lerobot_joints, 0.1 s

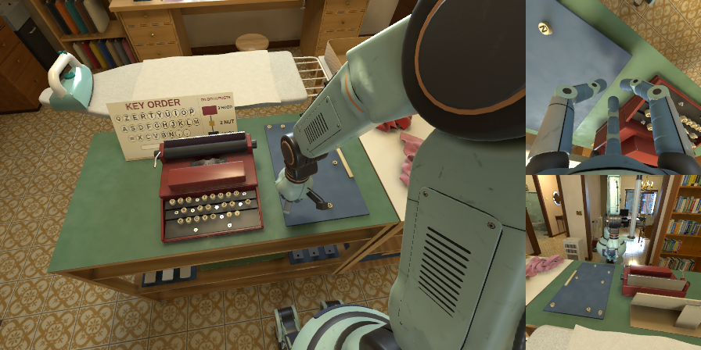R joints -12 16 130 -5 23 -78, 349 79 904, 5 1 -100, -7 100 0, 24, tips 0 -20 146, 17 10 147, -17 10 146. Torso joints 277. Base. Head -8 56. Camera 43 200 1515, 55 -8 -83, -14 -99 0
{"j1.pos": -12.2, "j2.pos": 16.2, "j3.pos": 130.4, "j4.pos": -4.5, "j5.pos": 23.1, "j6.pos": -77.6, "grip.pos": 17, "thumb_x.pos": 0.0, "thumb_y.pos": -19.9, "thumb_z.pos": 146.4, "index_x.pos": 17.1, "index_y.pos": 9.9, "index_z.pos": 146.7, "middle_x.pos": -17.2, "middle_y.pos": 9.7, "middle_z.pos": 146.5, "t1.pos": 277.2, "forward.pos": 0.0, "left.pos": 0.0, "turn_left.pos": 0.0, "pan.pos": -7.9, "tilt.pos": 56.2}

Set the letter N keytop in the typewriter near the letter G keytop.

{"j1.pos": -2.9, "j2.pos": 15.7, "j3.pos": 131.1, "j4.pos": -1.5, "j5.pos": 23.8, "j6.pos": -84.0, "grip.pos": 17, "thumb_x.pos": 0.0, "thumb_y.pos": -20.0, "thumb_z.pos": 146.4, "index_x.pos": 17.6, "index_y.pos": 10.4, "index_z.pos": 146.9, "middle_x.pos": -16.8, "middle_y.pos": 9.4, "middle_z.pos": 146.1, "t1.pos": 277.2, "forward.pos": 0.2, "left.pos": 0.2, "turn_left.pos": 0.0, "pan.pos": -7.9, "tilt.pos": 56.0}
